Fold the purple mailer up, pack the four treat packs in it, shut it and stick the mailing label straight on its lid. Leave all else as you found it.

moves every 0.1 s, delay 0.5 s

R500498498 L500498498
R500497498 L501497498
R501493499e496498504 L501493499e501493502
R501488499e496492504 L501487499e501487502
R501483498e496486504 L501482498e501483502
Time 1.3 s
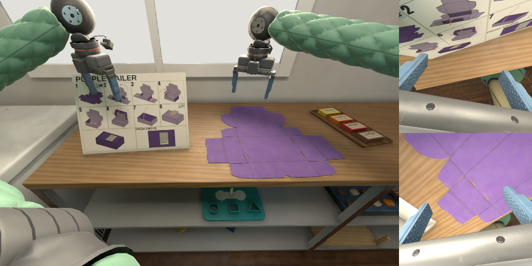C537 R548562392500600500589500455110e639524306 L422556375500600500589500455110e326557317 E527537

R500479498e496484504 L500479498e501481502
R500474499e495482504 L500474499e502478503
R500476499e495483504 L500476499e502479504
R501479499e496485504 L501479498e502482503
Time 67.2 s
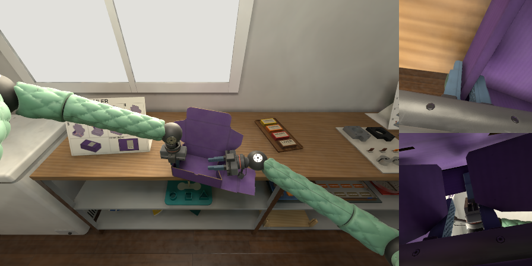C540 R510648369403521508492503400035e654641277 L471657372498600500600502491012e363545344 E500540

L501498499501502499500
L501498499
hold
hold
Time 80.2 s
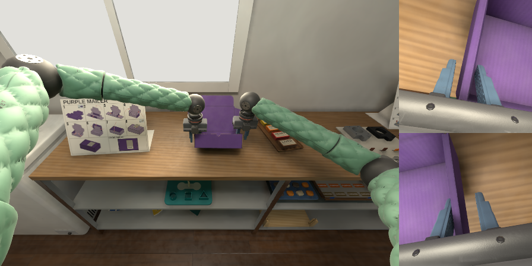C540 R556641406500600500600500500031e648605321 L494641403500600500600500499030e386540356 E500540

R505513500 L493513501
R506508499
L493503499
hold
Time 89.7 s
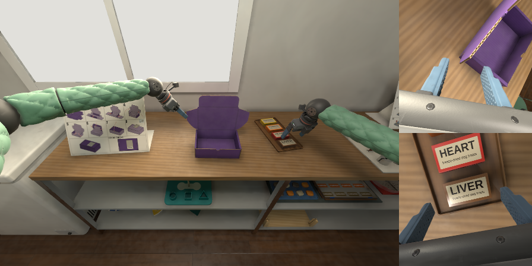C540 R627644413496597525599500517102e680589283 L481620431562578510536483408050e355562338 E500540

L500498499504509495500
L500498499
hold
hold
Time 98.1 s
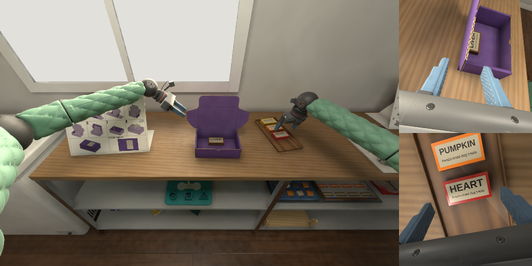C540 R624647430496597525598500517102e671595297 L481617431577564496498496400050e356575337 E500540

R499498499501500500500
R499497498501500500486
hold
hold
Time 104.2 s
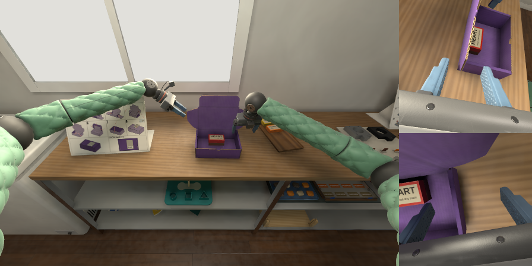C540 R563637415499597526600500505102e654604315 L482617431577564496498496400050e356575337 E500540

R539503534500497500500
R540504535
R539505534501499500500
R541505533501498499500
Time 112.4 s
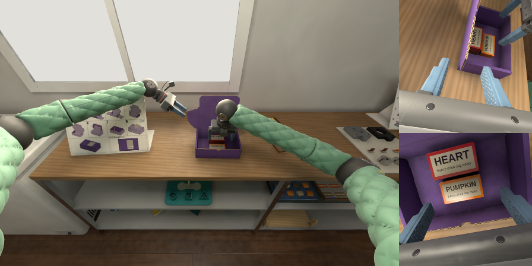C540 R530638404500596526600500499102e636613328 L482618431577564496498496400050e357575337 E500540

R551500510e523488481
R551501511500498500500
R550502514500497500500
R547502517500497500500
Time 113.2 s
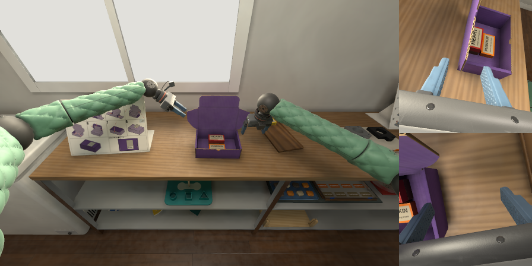C540 R577638415498597526600500508102e663600307 L482618431577564496498496400050e356575337 E500540

R524503544500498500500
R524503544
R526503544501499499500
R526503542501498499500
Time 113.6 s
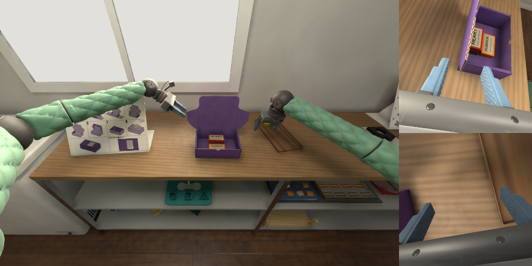C540 R595640428497597526599501511102e664599306 L481618431577564496498496400050e356575337 E500540

R528503542
R527503538
R516500523
R503498507
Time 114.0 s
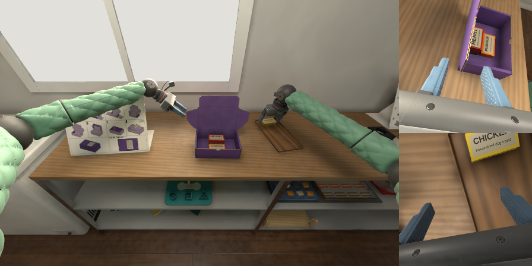C540 R607643448496597525599501514102e657598316 L482618431577564496498496400050e356575336 E500540

hold
R498497498
hold
hold
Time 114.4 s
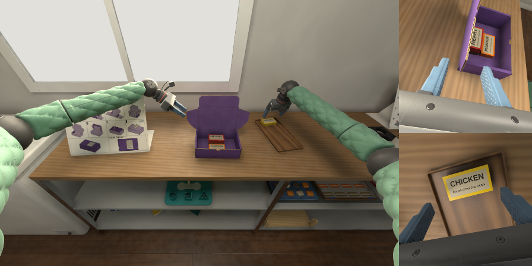C540 R618645463495597525599501515102e648596324 L482618431577564496498496400050e356575336 E500540

R498499500
R497498500
hold
hold
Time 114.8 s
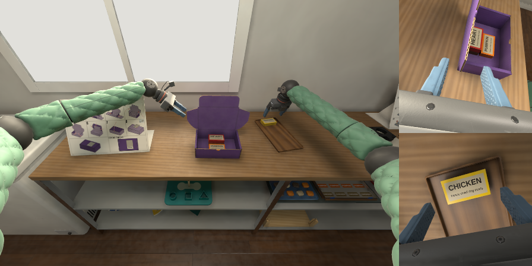C540 R618644463496597526599500515102e649596325 L481617431577564496498496400050e356575336 E500540

hold
R499512502500498500500e487503510
R499527505500496500500
R498533507500496500500
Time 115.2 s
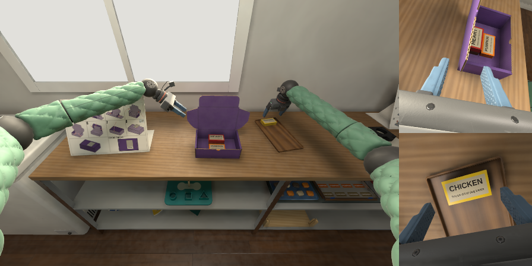C540 R618644464496597526599500515102e648596325 L482618431577564496498496400050e356575336 E500540

R498530507500497500500
R500516503
R499503499
hold
R499497498500500499486
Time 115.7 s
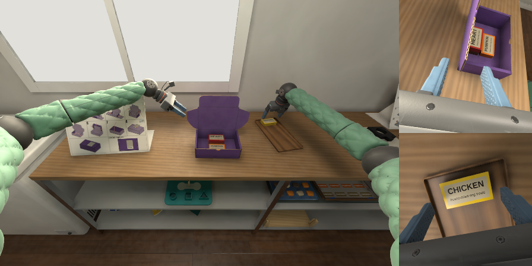C540 R618653466495597525598500518102e645599327 L481617431577564496498496400050e356575336 E500540

hold
hold
hold
hold
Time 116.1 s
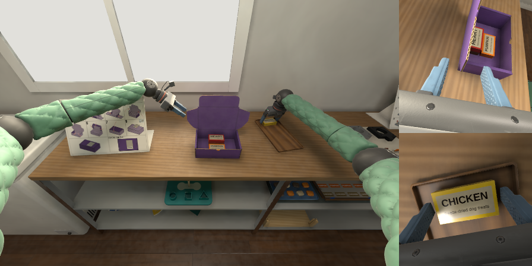C540 R618659467494597525598501520102e643601327 L482618431577564496498496400050e356575336 E500540

hold
R499495497501500500497
R497476492
R494459485
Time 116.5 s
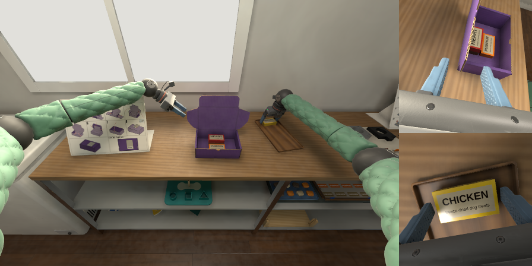C540 R618659467495597525598500520102e643601327 L482618431577564496498496400050e356575336 E500540

R485461472500501500500e513492492
R476474459499503500500e517498484
R472482453499503501500e517501482
R472485453500502501500
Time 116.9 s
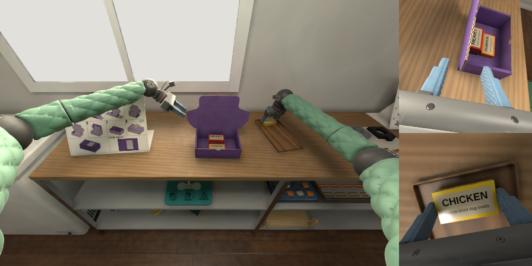C540 R617658466495597526598500520089e645600326 L482617431577564496498496400050e356575336 E500540

R473486452500503500500
R472488451499503500500
R469488452499503500500
R466490455500503501500
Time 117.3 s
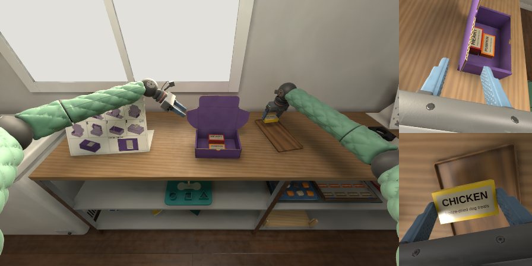C540 R610644453496597526598499517089e656597317 L482617431577564496498496400050e356575336 E500540

R462491460500503501500
R457492465499503500500e493506506
R451494471499503500500e485507516
R448495478499502500500
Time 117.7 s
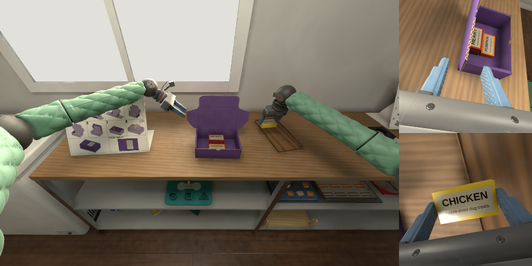C540 R599639435497596526599499514089e662597309 L481617431577564496498496400050e356575336 E500540

R446496484499502500500
R444496487500503500500
R443497489500503500500
R444498490500502501500e463513530
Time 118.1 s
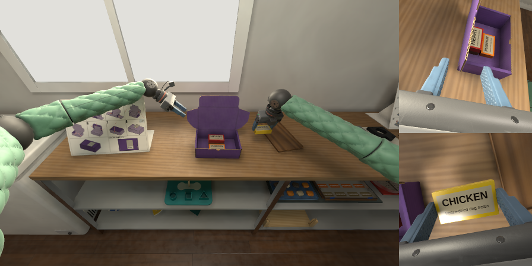C540 R583635418498596526600500509089e664598306 L481617431577564496498496400050e356575337 E500540

R444499491500502501500e462512529
R446502491500503500500e460513528
R450509493500503500500
R460513497500503500500
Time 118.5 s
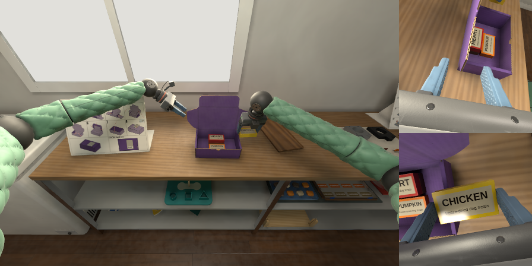C540 R560634410499597526600500505089e655603314 L482617431577564496498496400050e356575337 E500540

R477509498
hold
hold
R502498499
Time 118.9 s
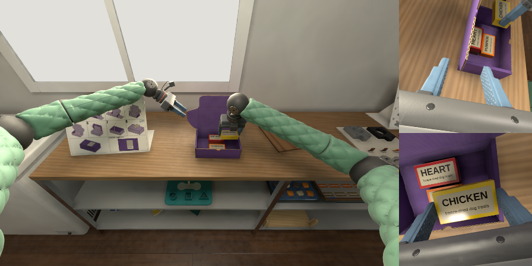C540 R533635406500597526600500500089e637610328 L482617431577564496498496400050e357575337 E500540

hold
hold
R502499499
hold
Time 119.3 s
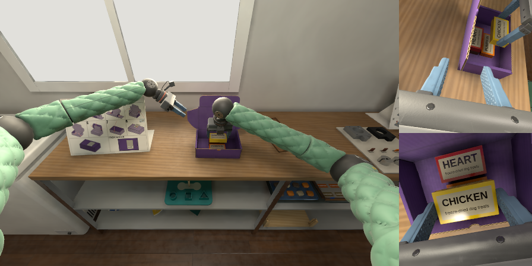C540 R525639406501597526600500498089e632612330 L482618431577564496498496400050e357575336 E500540

R502498499
hold
hold
hold
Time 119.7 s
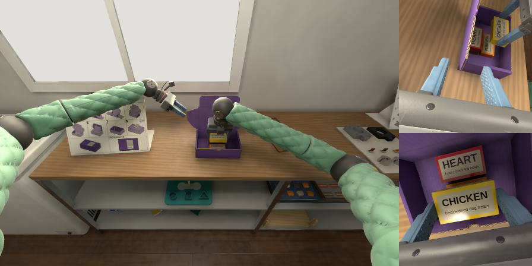C540 R525639406501597526600500498089e632612331 L482617431577564496498496400050e357575336 E500540

R500522499
R500542499
R501536499
R501520499500500500513
R501507498
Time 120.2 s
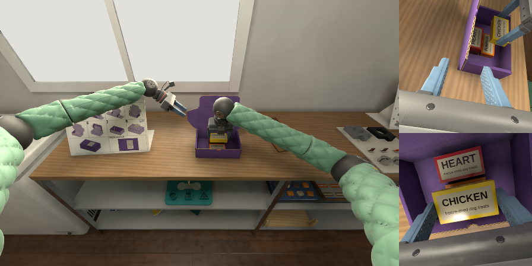C540 R526639406501597526600500498089e632612330 L482617431577564496498496400050e357575336 E500540

hold
R500498499
R500495499e498497504
R500477496e499490507
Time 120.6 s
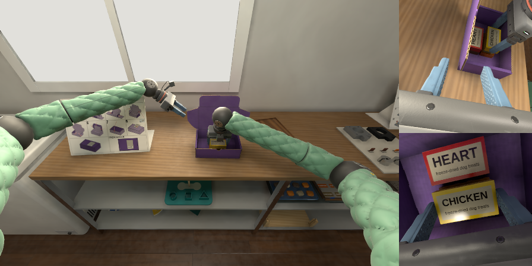C540 R526651406501597526600500498089e632617327 L482617431577564496498496400050e357575336 E500540

R502458493e501486508
R506453495501496501500e505483507
R510457500501491501460
R516465506501487502460
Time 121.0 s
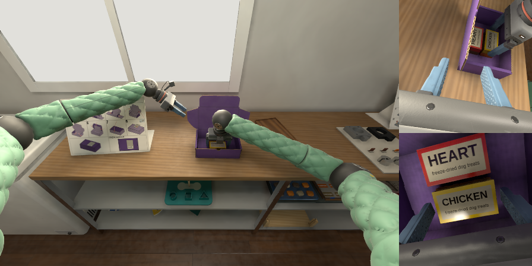C540 R526654406501597526600500498102e632618327 L482617431577564496498496400050e357575337 E500540

R520470509502484503460
R522473510503483502460
R522473510503483502478
R521474509502483503500
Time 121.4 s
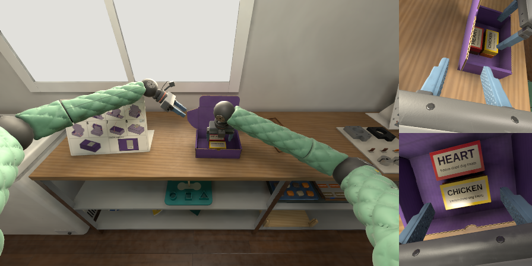C540 R527637404499596527600501503102e636610329 L482617431577564496498496400050e357575336 E500540

R521475508502482503500
R521476507502482502500
R520477507502483502500
R519479508503483502500
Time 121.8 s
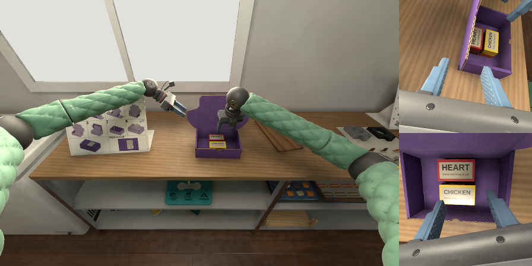C540 R534626408490595528597503523062e643604326 L482617431577564496498496400050e357575337 E500540

R519481508503483502500
R519482509502483503500
R517485510502482503500e503492500
R516488510503482502500
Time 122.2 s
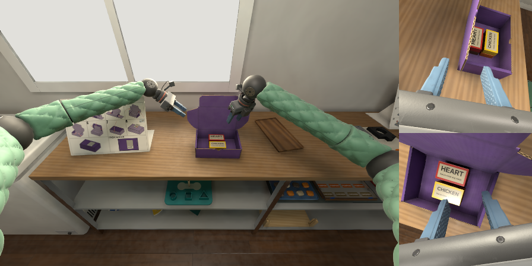C540 R544615412479594527587505549050e651598322 L482617431577564496498496400050e356575337 E500540

R515490510503483502500
R513494510502483502500
R512496510502482502500
R511499510503483503500
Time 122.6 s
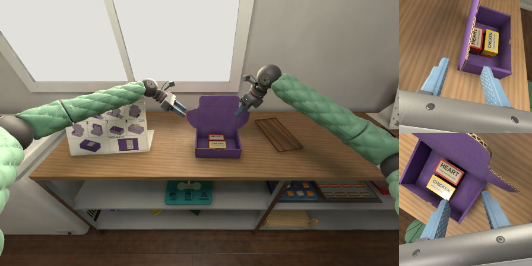C540 R552607416469592523571506570050e656594319 L482617431577564496498496400050e356575337 E500540

R511501509503483503500
R510503507502483502500
R510505507502482502500
R509506507503482502500
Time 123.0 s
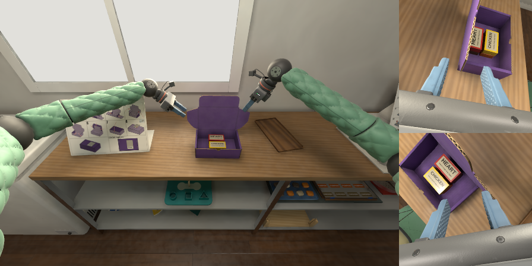C540 R559604422459590516546505588050e657591318 L482618431577564496498496400050e356575337 E500540

R508506505503484502500
R505503502502491501500
R502500500501497500500
hold
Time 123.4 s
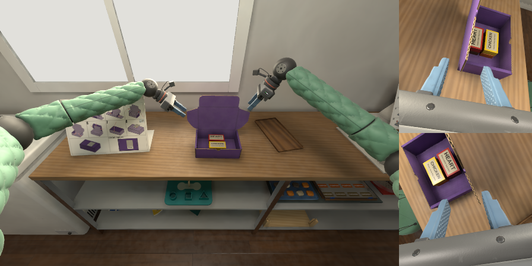C540 R564605426453588507521503598050e656593319 L482617431577564496498496400050e356575336 E500540

hold
hold
hold
R498498499
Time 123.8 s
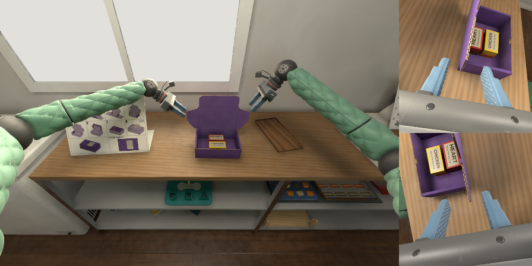C540 R568608428450586501502501600050e654594320 L482618431577564496498496400050e356575336 E500540

hold
R498498499
hold
hold
hold
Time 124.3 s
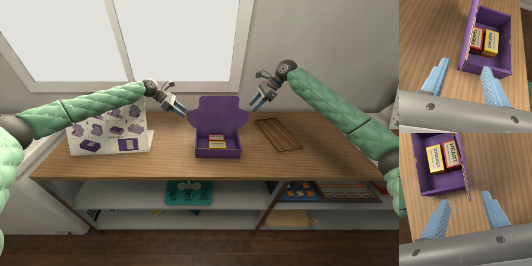C540 R568608428450586501502500600050e654594320 L482617431577564496498496400050e356575336 E500540

R494508499499500500500 L508505498501500500500
R488518499 L516512497
R486522499 L520516497502501500500
R488520500500501499500 L517514498
R492512499 L511507497
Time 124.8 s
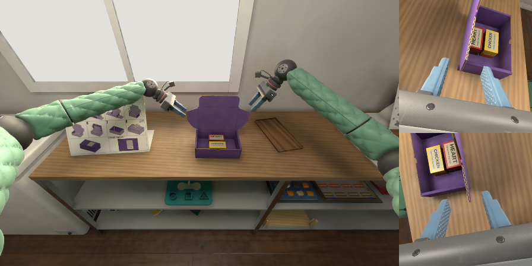C540 R567608428450586501502500600050e654594320 L482617431577564496498496400050e356575336 E500540

R497502498500500500500 L503501497
R499497498e495498506
R499498498500500500460e495499506 L499498499501500500460e507501505
R499498499500500500460 L499498499500500500460
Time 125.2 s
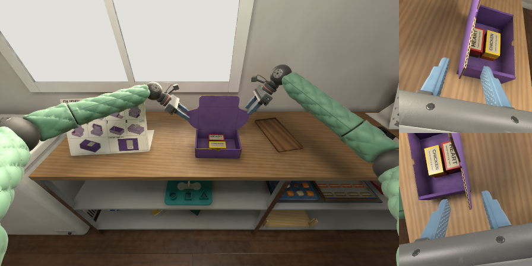C540 R563614428450586500502502600050e652597321 L487622431577564497498498400050e359578338 E500540

R499499499500500500460 L499498499500500500460
R499498500500500500474 L499499499500500500476
hold
hold
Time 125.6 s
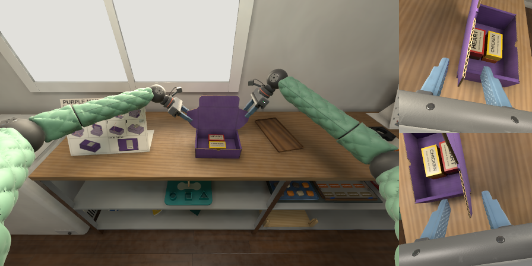C540 R561618428450587500502502600050e652597321 L490625430577564497497498400050e361579339 E500540

R500498498500501500500 L500498499500499500500
R499498496500508500500 L500498497500492500500
R499498494500515500500 L500498494501485500500
R498498492500518500500 L500498492501482500500
